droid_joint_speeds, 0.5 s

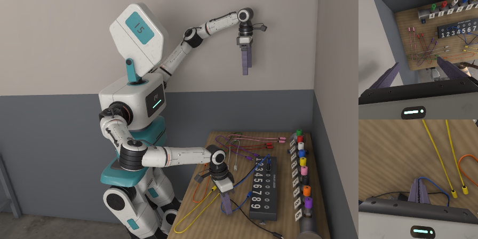R joints 88 52 -105 95 -94 66 11, 510 -272 814, 12 7 -99, -54 84 0, 3. L joints 141 28 -134 52 133 -106 13, 517 323 1216, 0 0 -100, 0 -100 0, 128. Torso joints 342. Base. Camera 746 -1303 1659, -33 86 -39, 94 31 -11

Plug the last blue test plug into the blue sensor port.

[0.00, 0.00, 0.00, 0.00, 0.00, 0.00, 0.00, 0.79, 0.00, 0.00, 0.00, 0.00, 0.00, 0.00, 0.00, 0.00, 0.000, 0.000, 0.000, 0.000]
